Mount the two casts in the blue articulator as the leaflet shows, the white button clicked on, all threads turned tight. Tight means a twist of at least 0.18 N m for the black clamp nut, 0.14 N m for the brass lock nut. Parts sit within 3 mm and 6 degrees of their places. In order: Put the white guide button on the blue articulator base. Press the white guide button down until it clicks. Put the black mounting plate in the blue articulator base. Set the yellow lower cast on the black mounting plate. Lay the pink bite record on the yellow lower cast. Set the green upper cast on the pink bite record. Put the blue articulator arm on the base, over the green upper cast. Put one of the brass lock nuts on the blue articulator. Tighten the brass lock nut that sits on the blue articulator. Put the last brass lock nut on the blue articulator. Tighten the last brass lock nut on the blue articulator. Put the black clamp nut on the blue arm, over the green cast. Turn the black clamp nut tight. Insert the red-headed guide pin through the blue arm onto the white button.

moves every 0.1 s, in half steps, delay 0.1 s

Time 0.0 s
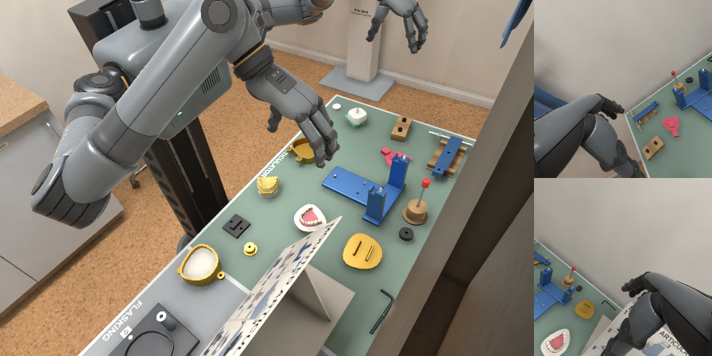C548 R499602363500600500580500441096t517487622i529606624m506607625r482607621e411594335 L562619458500600500420500560096t517513622i529394623m506393625r482393621e514626539

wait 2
Lr501511502
Lr504542495
Lr505563468
Lr504553450
Lr501526456
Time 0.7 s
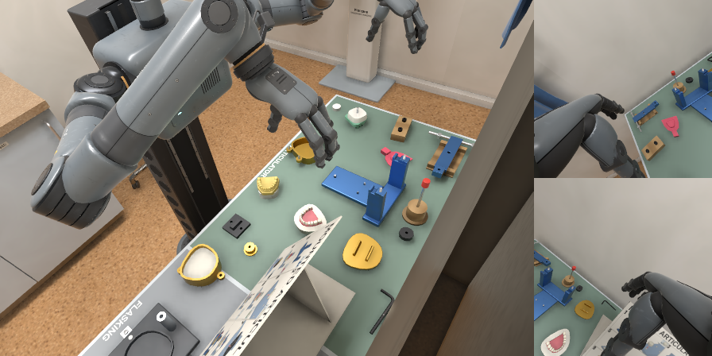C548 R499602363500600500580500441096t517487622i529606624m506607625r482607621e411594335 L562619458500600500420500560096t517513622i529394623m506393625r486435615e514626539

hold
Lr500501492
Lr500499494
L493510507500504500500t500494502i499506501m500506500
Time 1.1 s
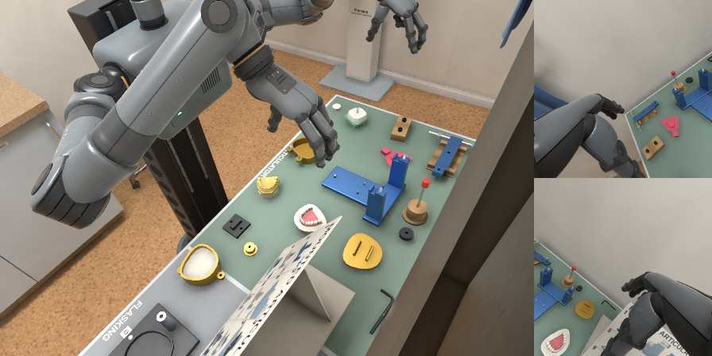C548 R499602363500600500580500441096t517487622i529606624m506607625r482607621e411594335 L562619458500600500420500560096t517513622i529394623m506393625r487461571e514626539

L484524518500510500500t500489502i499511501m500512500
L474542530500518500500t500488502i499511501m500512500
L463560541500528500500t500488500i499512500m500512500
L458570546500536500500t500490500i499512500m500512500
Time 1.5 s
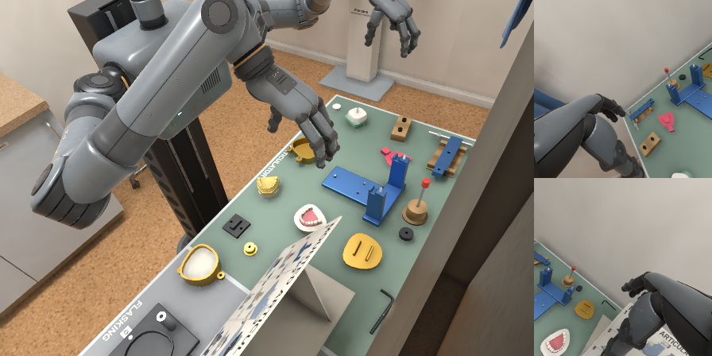C548 R499602363500600500580500441096t517487622i529606624m506607625r482607621e411594335 L558624462500600500425500566083t517503624i528404625m506403625r487460567e509632542

L456572548498542500500t500491499i499511500m500512500
L456570548498544500500t500489500i499511500m500512500
L456570548500546500500t500489500i500505500m500505500
L458570546500548500500t500496500i500505500m500505500
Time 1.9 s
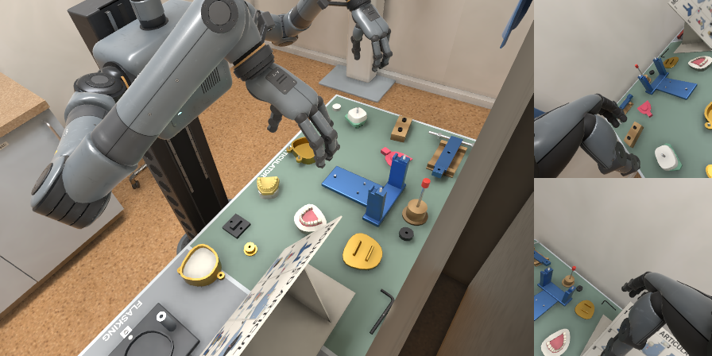C548 R499602363500600500580500441096t517487622i529606624m506607625r482607621e411594335 L549639472501600498448502585057t517491624i527418625m506418625r487460567e491647547

L458570546500546500500t500497500m500503500
L460572546500546500500t500501500i500501500m500501500
L460574544500544500500t500490499i500505499m500505499r500500499
L463578541500542500500t500498500i500501500m500501500r500500501
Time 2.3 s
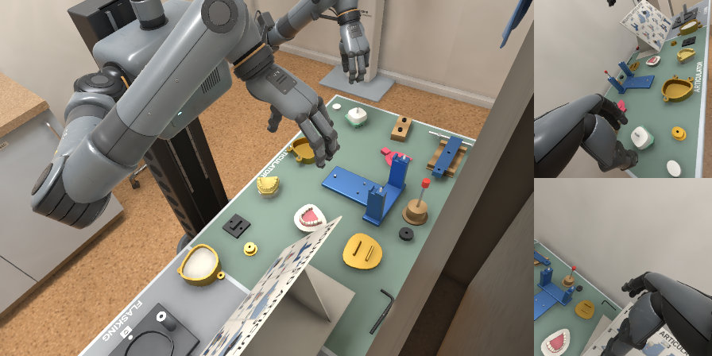C548 R499602363500600500580500441096t517487622i529606624m506607625r482607621e411594335 L540655482501600497481503598047t517486624i526422625m506422625r487460567e475654549

L467582537500538500500t500493499i500504499m500504499r500500499
L477574525500528502500t500503500i500498500m500498500r500500501
L489560512500516502500
L497540505
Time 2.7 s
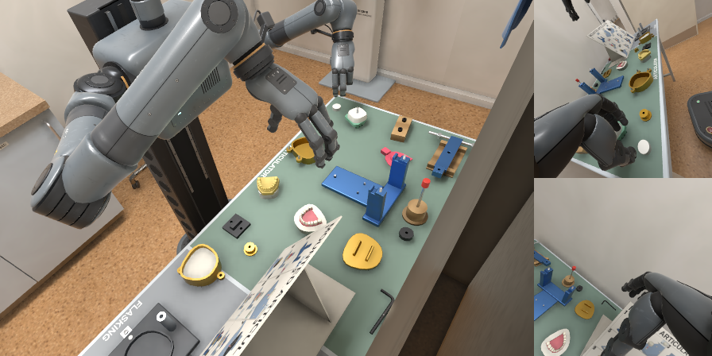C548 R499602363500600500580500441096t517487622i529606624m506607625r482607621e411594335 L533672490500600496508504600038t517480623i526426624m506425624r487460566e463656550

L500516500
L500502498
hold
L500500500
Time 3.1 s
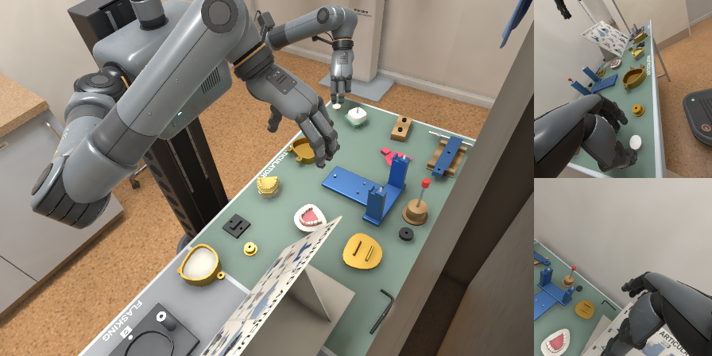C548 R499602363500600500580500441096t517487622i529606624m506607625r482607621e411594335 L532678490499600496511504599044t517483623i526423624m506423624r487460567e462656550

hold
hold
L497510496
L497524492
L497534492
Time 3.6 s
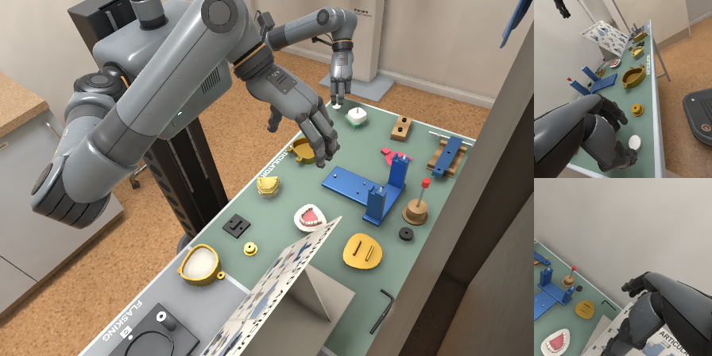C548 R499602363500600500580500441096t517487622i529606624m506607625r482607621e411594335 L532679490499600497511503599044t517483623i526423624m506423624r487460567e461657550

L497540496
L500536500
L500524500
L500514500
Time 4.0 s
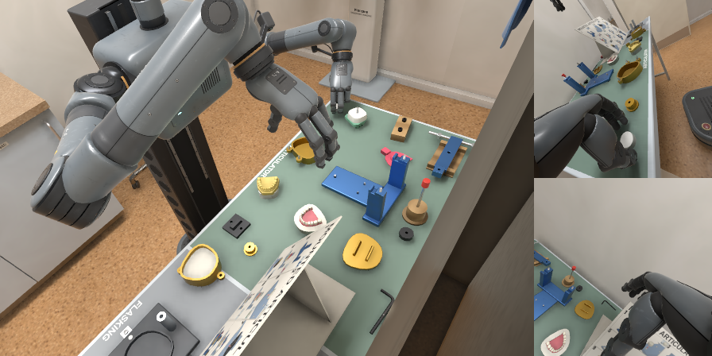C548 R499602363500600500580500441096t517487622i529606624m506607625r482607621e411594335 L532687489499600497511504599044t517483623i526423624m506423624r487460567e459658549

hold
L500504500500502500500
L500504500
Lt500499500
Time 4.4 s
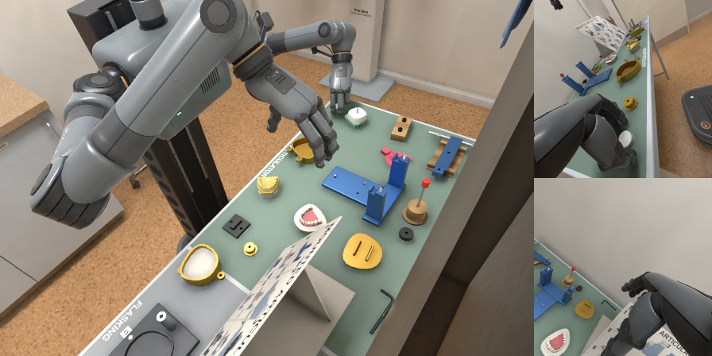C548 R499602363501600500580500441096t517487622i529606624m506607625r482607621e411594335 L532688489499600497511503599044t517484623i526423624m506423624r487460567e459658549

L500502500t500494500i499506500m500505500
L500500500t500488500i499511500m500511500
L500498500i499511500m500511500
Lt500489500i499511500m500511500
Lt500492500i500504500m500504500
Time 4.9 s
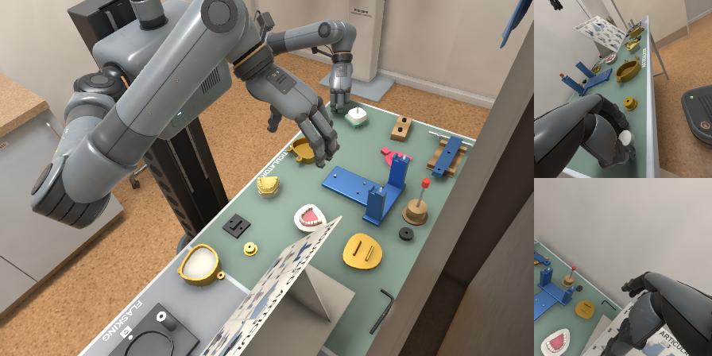C548 R499602363500600500580500441096t517487622i529606624m506607625r482607621e411594335 L532688489499600497511503599026t517475623i525432624m506432624r487460567e459658549

Lt500501500i500499500m500499500
Lt501490497i500503498m500503498r500500498
Lt502481494i499509497m500509496r500500497
Lt503476491i499512496m500512495
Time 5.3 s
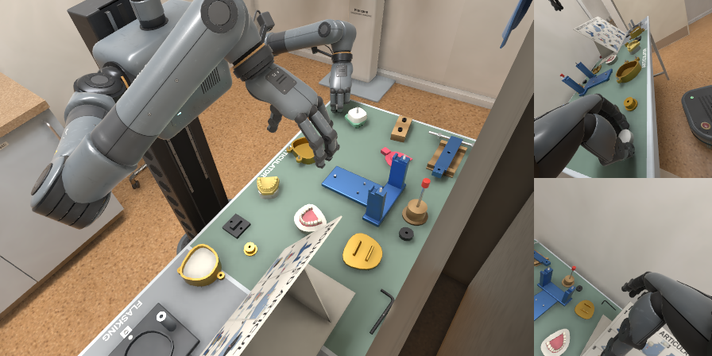C548 R499602363500600500580500441096t517487622i529606624m506607625r482607621e411594335 L532687489499600497511503599022t517473624i525434625m506434624r487460567e459658549

Lt503478492r500500497
Lt503477492i499513496m500513495r500500497
R491506493 L500486500r500500497
R477518481500502500500 L500462500500502500500t502478492r500500497
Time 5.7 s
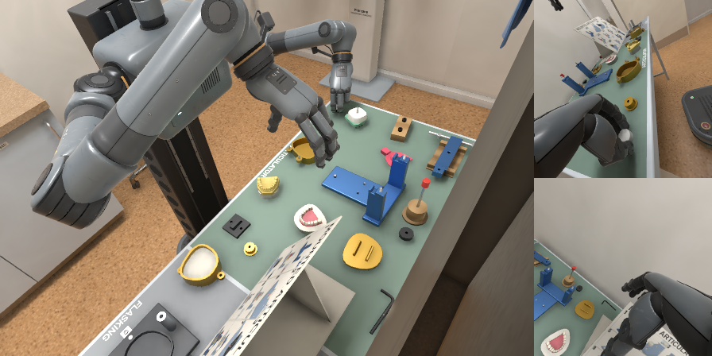C548 R499602363500600500580500441096t517487622i529606624m506607625r482607621e411594335 L532688489499600497511503599019t517470623i525435624m506434624r487460563e459658549

R456534462500504500500 L499438492500508500500r500500497e526496500
R438546446500506500500 L497420478500514500500e546496498
R429554437500506500500 L493426463500516500500t502480493i499510497m500514494r500499498
R426558433502508500500 L491450449500518500500t503481494m500516493r500499498e555486501
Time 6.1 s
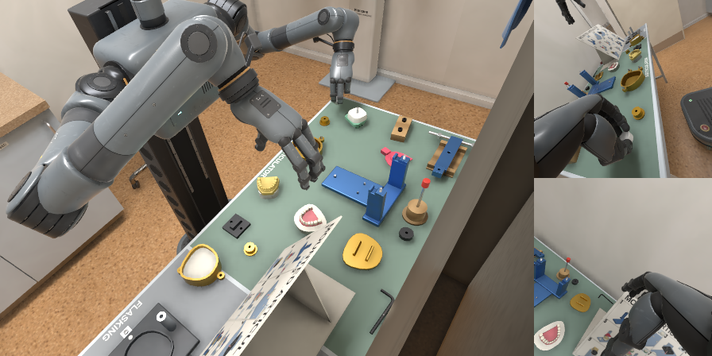C548 R491609355501600500579499438096t517487622i529606623m506607625r482607621e398597333 L532675487499600497517504598014t517467622i525439623m506434625r487460559e465657549

R425560436502510502500 L490474429500520500500t503484495i499507498m500515493e562470508
R425562436500510502500 L489488405500524500500t502488497i500505499m500513495r500499498e574474496
R429558437500508500500 L486496399498526500500t502487496i500506498m500514494
R433554440500508500500 L487498403498526500500t502484495i499507498m500515493r500498499
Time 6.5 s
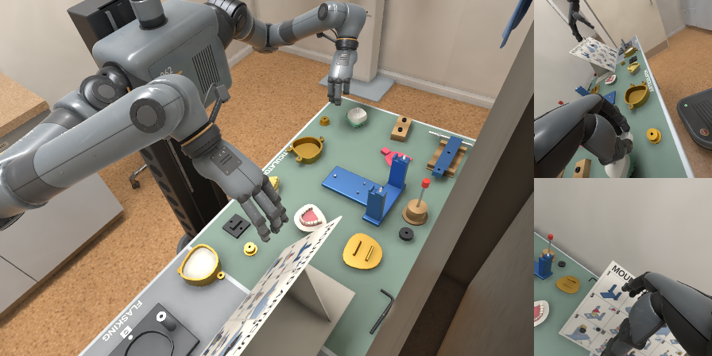C548 R474622341501600500574500433096t517487622i529606623m506607625r482607621e370594338 L529668471499600497533503595014t517467622i525440624m506434625r487459557e479652549

R438550446500508502500e439376583 L487498407498526500500t502481493i499508497m500516492
R436552446500506502500e465382585 L487500401498528500500t502480493
R438550444500506500500e479418569 L487502393498530500500m500517492
R447538451500506498500e488456544 L485500387498532500500
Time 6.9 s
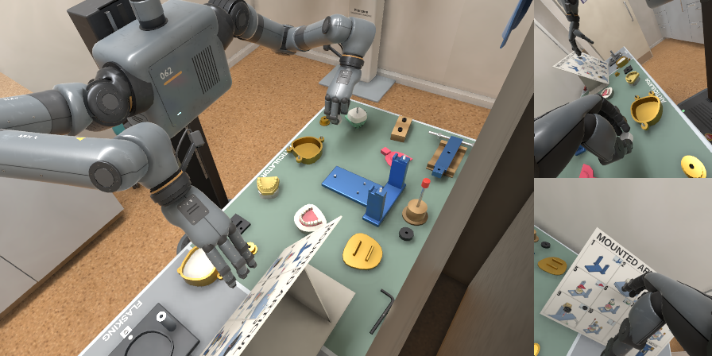C548 R460634328499600500571500430096t517487622i529606623m506607625r482607621e355571355 L526667450498600498552503586013t517467622i525440624m506434625r486457556e496652538

R461528463e493480523 L482500383500530500500
R479516481500502500500e497492508 L482500383500528498500
L483506389498526498500
L488524413496520501500
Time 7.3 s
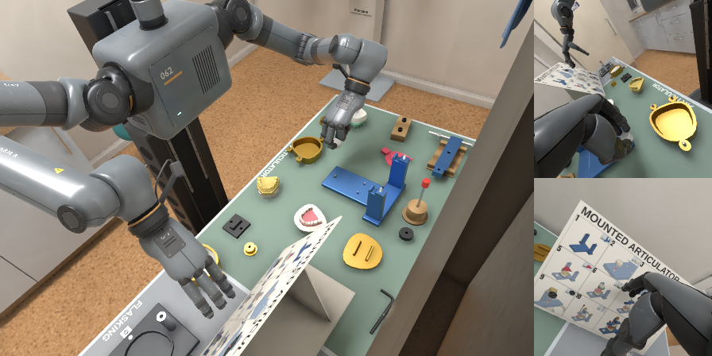C548 R451641320500600500569500428096t517487622i529606623m506607625r482607621e353564361 L522668425497600499570502572013t517467622i525440624m506434625r486457556e512651517

L492542441498514500500
L494548469498510500500
L496540488
L500528498t502485495i500506498m500516492
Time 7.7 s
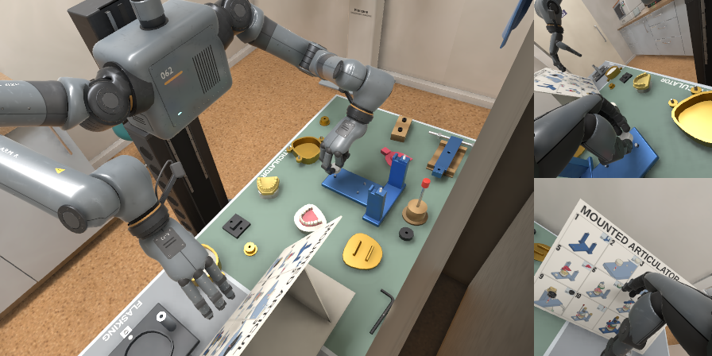C548 R451641320500600500569500428096t517487622i529606623m506607625r482607621e353564361 L520675411497600499578503563013t517467622i525440624m506434625r486457556e514652504

L500516502t502488497i500504499m500514494
Lm500514493
L500502500
hold
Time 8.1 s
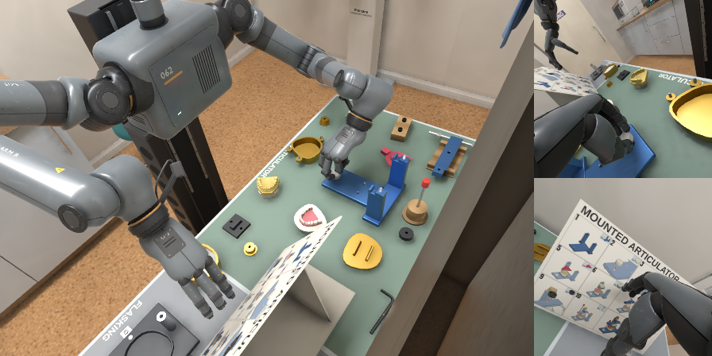C548 R451641321500600500569500428096t517487622i529606623m506607625r482607621e353564361 L520679411497600498578504562014t517468623i525440624m506435625r486457556e513653505

hold
hold
L501504504498500502500
L501510508
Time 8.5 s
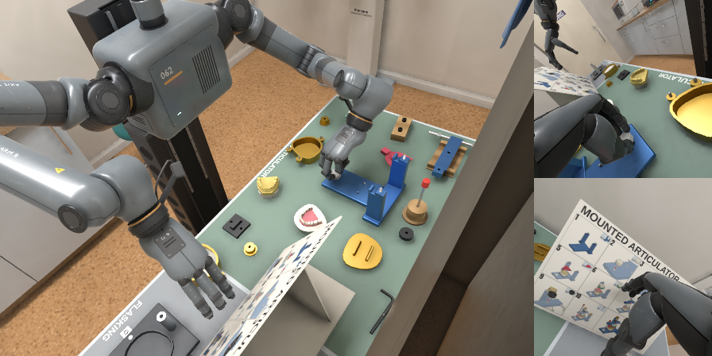C548 R451641321500600500569500428096t517487622i529606623m506607625r482607621e354564361 L520679411497600498578504562014t517468623i525441624m506435625r486457556e513653505

L501518508498500502500
L501520504
L500518502t500486495m500514493
L500512500t500482494m500515494
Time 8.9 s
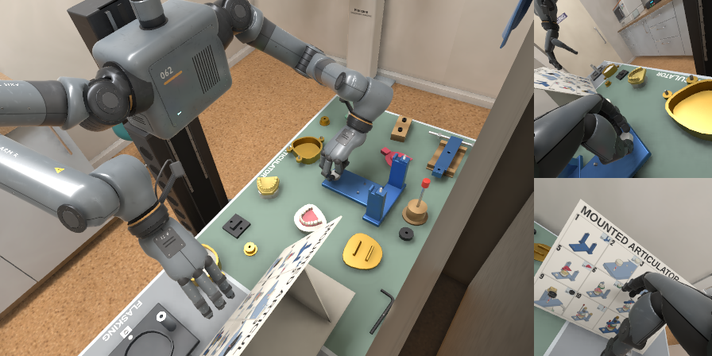C548 R451641321500600500569500428096t517487622i529606623m506607625r482607621e354564361 L520682412495600497578506562014t518469623i525441623m506435624r486457556e512654506

Lt501479492i500504499m500515493
L500512500t501477492m500515493
hold
Lm500516493
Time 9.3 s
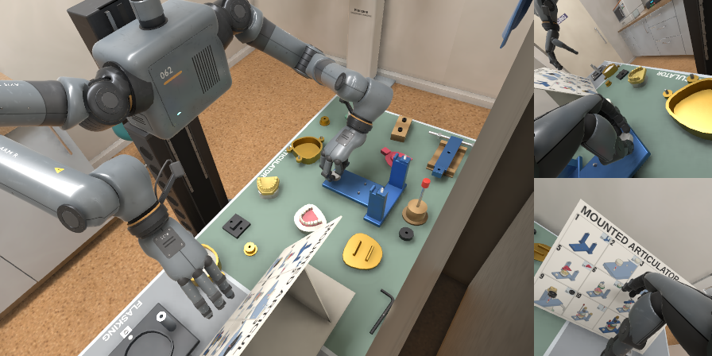C548 R451641321500600500569500428096t517487622i529606623m506607625r482607621e354564361 L520682412495600496578506562014t518469623i525442623m506436624r486457556e512654506

hold
hold
hold
L498504502
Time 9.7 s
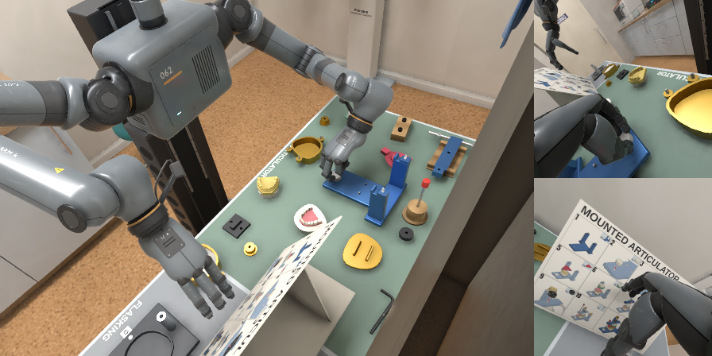C548 R451641321500600500569500428096t517487622i529606623m506607625r482607621e353564361 L520682412495600496578506562014t517469623i525442623m506435624r486457556e512654506

L498496502
L498496498
L497498494
L497504494t500487496i500502499m500515493
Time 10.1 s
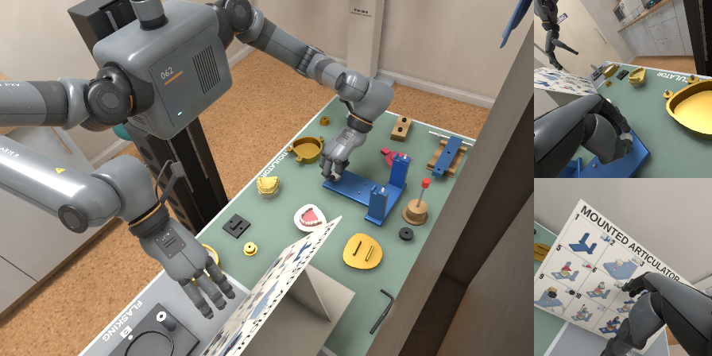C548 R451641321500600500569500428096t517487622i529606623m506607625r482607621e353564361 L520682412495600497578506562013t517467623i525441624m506435625r486457556e512654506

L497510496t501485495
L499512496t501483494i500504499m500517492
L499514496t501480492i500505498m500517491
hold
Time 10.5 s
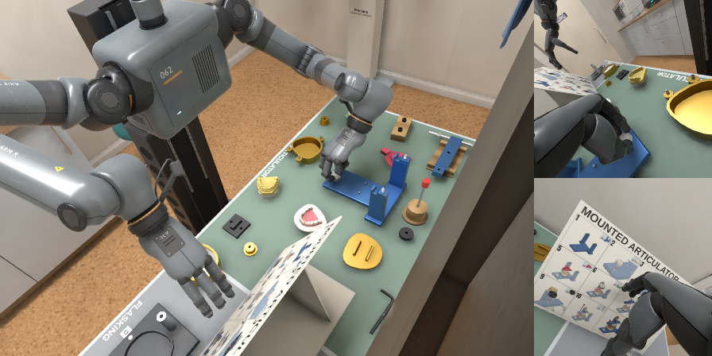C548 R451640321500600499569500428096t517487622i529606623m506607625r482607621e354564361 L520682412496600497578506562013t517468623i525442623m506435625r486457556e512654506

Li500504499
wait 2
L500502498
L500492498
L499488496
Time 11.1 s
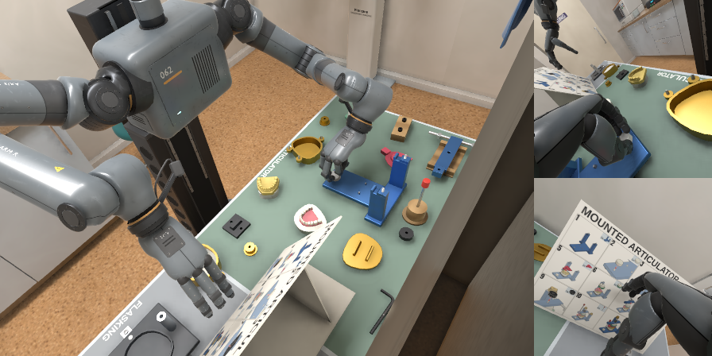C548 R451641321500600500569500428096t517487622i529606623m506607625r482607621e353564361 L520682412495600497578506562013t517468622i525442624m506435624r486457556e512654506

L499486496
Lt502484495i500502499m500517492
L500496502t501488497i501500500m500515493
hold
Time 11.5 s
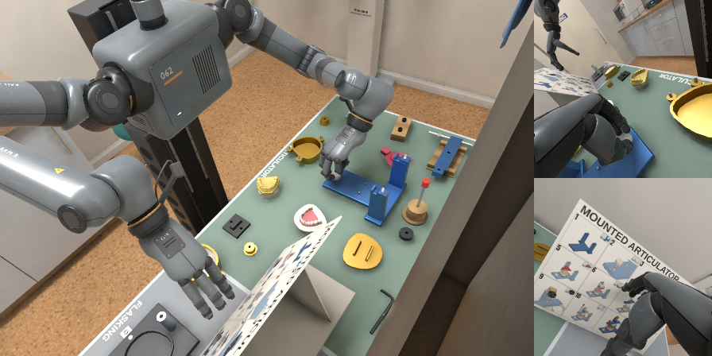C548 R451641320500600500569500428096t517487622i529606623m506607625r482607621e353564361 L520680411495600497578506562013t516468622i525442624m506435625r486457556e513653505

hold
hold
hold
L501506504499500504500
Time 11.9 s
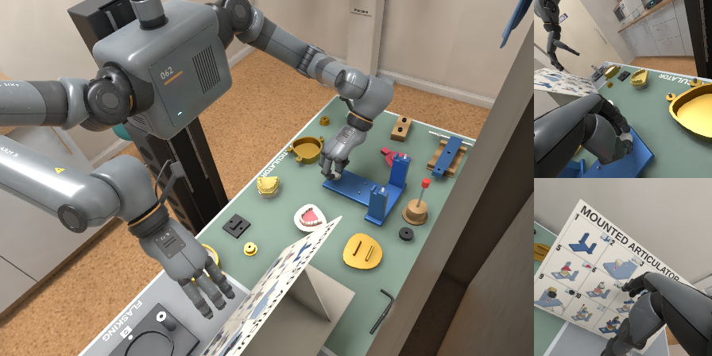C548 R451641320500600500569500428096t517487622i529606623m506607625r482607621e353564361 L520680411495600497578506562013t516468622i525441624m506435625r486457556e513653505

L503512506497500506500
L503518504
L502518500
L500514500
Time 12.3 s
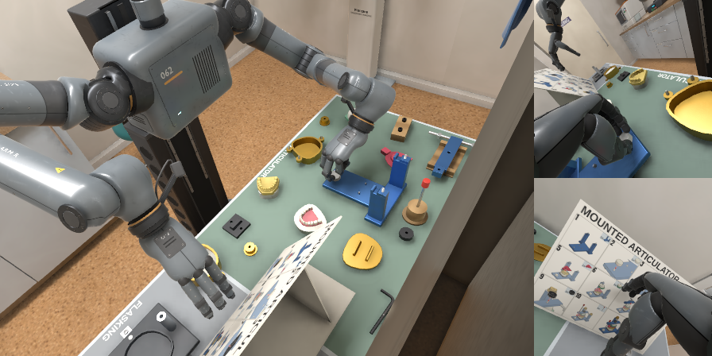C548 R451641321500600500569500428096t517487622i529606623m506607625r482607621e353564361 L520682412492600495578509562013t516468623i525441624m506435625r486457556e512654506

L500514500t501485495i500502499m500516492
L500514500t502481494m500516492
L500514500502500502500t502478492i500502499m500517492
hold
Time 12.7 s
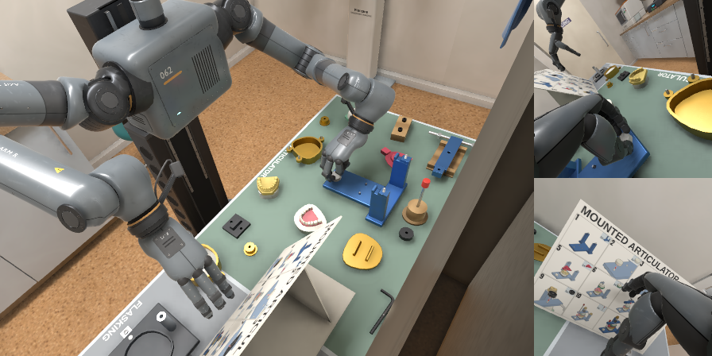C548 R451641321500600500569500428096t517487622i529606623m506607625r482607621e354564361 L520682412492600495578509562014t517470623i524443623m506436623r486457556e512654506

Lm500516493
hold
hold
L500504502e495506497
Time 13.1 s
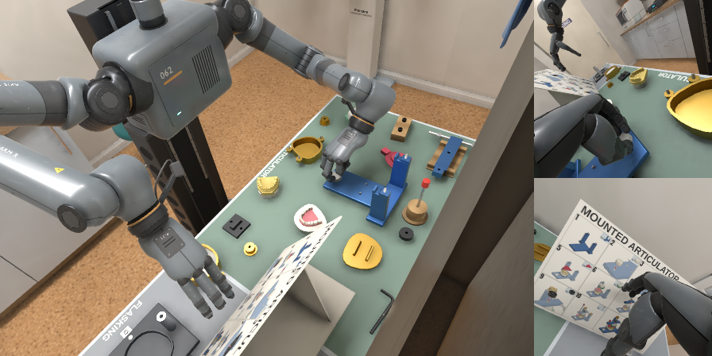C548 R451641321500600500569500428096t517487622i529606623m506607625r482607621e354564361 L520682412492600494578510562013t517469623i524442623m506435623r486457556e512655506

L500498502
L500498498m500518492
L499500494
L499506494t501487496i501500500m500515493
